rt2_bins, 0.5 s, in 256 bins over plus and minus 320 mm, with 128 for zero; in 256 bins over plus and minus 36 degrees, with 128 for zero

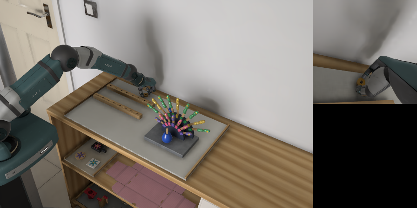R 166 730 23, -21 11 -97, 47 88 0, 14, tips 15 24 124, 15 62 125, 6 44 73. Base. Camera 1027 -407 1075, -45 64 -62, 82 57 0

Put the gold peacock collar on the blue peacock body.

0 128 128 136 128 128 128 254 128 128 128 128 128 128 128 128 128 128 128 128
